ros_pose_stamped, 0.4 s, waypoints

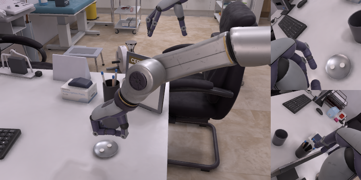R 547 -240 1055, 0 0 -100, 100 0 0, 106, tips 16 -12 136, 28 115 137, 6 116 138, -18 116 134. L 721 98 840, -5 1 -100, -95 31 5, 5, tips 18 -32 113, 25 -70 114, 6 -36 98, -11 -31 88. Camera 627 665 1323, 4 -87 -49, -100 -4 0
right_pose: {position: {x: 0.5471, y: -0.2404, z: 1.0554}, orientation: {x: 0.707, y: 0.707, z: 0.000, w: 0.000}}
right_gripper: {position: 0.1056}
right_thumb: {thumb_x: 0.0164, thumb_y: -0.0121, thumb_z: 0.1357}
right_index: {index_x: 0.0284, index_y: 0.1147, index_z: 0.1373}
right_middle: {middle_x: 0.0055, middle_y: 0.1157, middle_z: 0.1379}
right_ring: {ring_x: -0.0176, ring_y: 0.1158, ring_z: 0.1339}
left_pose: {position: {x: 0.7214, y: 0.0976, z: 0.8399}, orientation: {x: 0.588, y: -0.808, z: -0.020, w: 0.015}}
left_gripper: {position: 0.0045}
left_thumb: {thumb_x: 0.0175, thumb_y: -0.0320, thumb_z: 0.1131}
left_index: {index_x: 0.0248, index_y: -0.0698, index_z: 0.1141}
left_middle: {middle_x: 0.0055, middle_y: -0.0363, middle_z: 0.0982}
left_ring: {ring_x: -0.0109, ring_y: -0.0309, ring_z: 0.0880}

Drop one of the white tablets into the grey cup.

right_pose: {position: {x: 0.5472, y: -0.2405, z: 1.0552}, orientation: {x: 0.707, y: 0.707, z: 0.000, w: 0.000}}
left_pose: {position: {x: 0.7532, y: 0.0661, z: 0.7848}, orientation: {x: 0.575, y: -0.818, z: -0.022, w: 0.016}}
left_gripper: {position: 0.0048}
left_thumb: {thumb_x: 0.0172, thumb_y: -0.0316, thumb_z: 0.1132}
left_index: {index_x: 0.0245, index_y: -0.0699, index_z: 0.1142}
left_middle: {middle_x: 0.0055, middle_y: -0.0364, middle_z: 0.0984}
left_ring: {ring_x: -0.0109, ring_y: -0.0310, ring_z: 0.0882}
